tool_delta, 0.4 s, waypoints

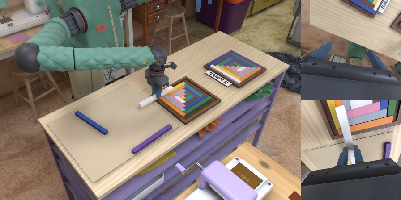R 29 898 1030, 0 100 0, 64 0 -77, 19. L 294 692 1532, 0 100 0, -64 0 -77, 110. Camera 983, 0 67 74, 100 0 0

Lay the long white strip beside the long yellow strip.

R611459502500500501498 L500499501
